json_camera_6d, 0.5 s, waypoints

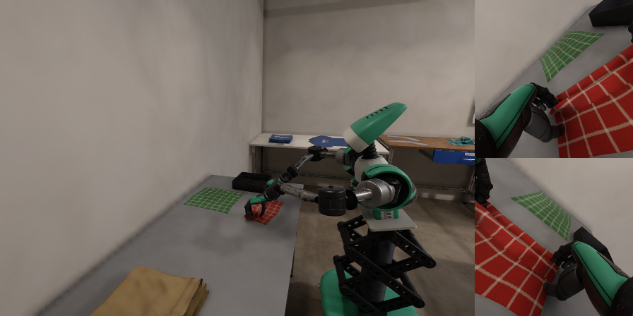R 206 240 1453, -10 94 32, -92 -21 33, 44, tips 14 17 124, 21 76 125, 4 76 125, -13 77 122, -28 79 109. L 98 297 1260, -11 94 33, 89 24 -39, 44, tips 15 -17 124, 21 -76 126, 4 -76 125, -12 -77 122, -28 -79 110. Base. Camera 681, -1 -96 -29
{"right": {"position": [0.206, 0.240, 1.453], "rotation": [-0.383, 0.260, -0.887, -0.918, -0.215, 0.333], "gripper": 0.044, "thumb": [0.014, 0.017, 0.124], "index": [0.021, 0.076, 0.125], "middle": [0.004, 0.076, 0.125], "ring": [-0.013, 0.077, 0.122], "little": [-0.028, 0.079, 0.109]}, "left": {"position": [0.098, 0.297, 1.260], "rotation": [0.445, -0.253, 0.859, 0.889, 0.241, -0.390], "gripper": 0.044, "thumb": [0.015, -0.017, 0.124], "index": [0.021, -0.076, 0.126], "middle": [0.004, -0.076, 0.125], "ring": [-0.012, -0.077, 0.122], "little": [-0.028, -0.079, 0.110]}, "base": [0.000, 0.000, 0.000]}

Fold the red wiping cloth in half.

{"right": {"position": [0.195, 0.233, 1.455], "rotation": [-0.361, 0.262, -0.895, -0.917, -0.273, 0.290], "gripper": 0.056, "thumb": [0.015, 0.012, 0.124], "index": [0.021, 0.081, 0.125], "middle": [0.004, 0.081, 0.125], "ring": [-0.013, 0.082, 0.122], "little": [-0.028, 0.084, 0.109]}, "left": {"position": [0.088, 0.288, 1.268], "rotation": [0.468, -0.250, 0.848, 0.867, 0.318, -0.384], "gripper": 0.055, "thumb": [0.015, -0.013, 0.124], "index": [0.021, -0.081, 0.125], "middle": [0.004, -0.081, 0.125], "ring": [-0.012, -0.081, 0.122], "little": [-0.028, -0.083, 0.110]}, "base": [0.000, 0.000, 0.000]}
